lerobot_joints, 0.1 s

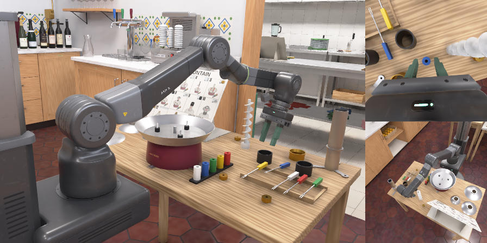R joints 10 75 26 2 99 5, 711 -179 812, -33 9 -94, 26 96 0, 42. Torso joints 399. Base. Camera -366 -697 1219, 72 63 -29, 67 -75 3
{"j1.pos": 10.4, "j2.pos": 74.9, "j3.pos": 25.6, "j4.pos": 1.7, "j5.pos": 99.4, "j6.pos": 4.9, "grip.pos": 38, "t1.pos": 399.2, "forward.pos": 0.0, "left.pos": 0.0, "turn_left.pos": 0.0}

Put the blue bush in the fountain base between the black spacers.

{"j1.pos": 10.4, "j2.pos": 75.2, "j3.pos": 25.6, "j4.pos": 1.7, "j5.pos": 99.0, "j6.pos": 4.8, "grip.pos": 38, "t1.pos": 399.1, "forward.pos": 0.2, "left.pos": 0.1, "turn_left.pos": 0.0}
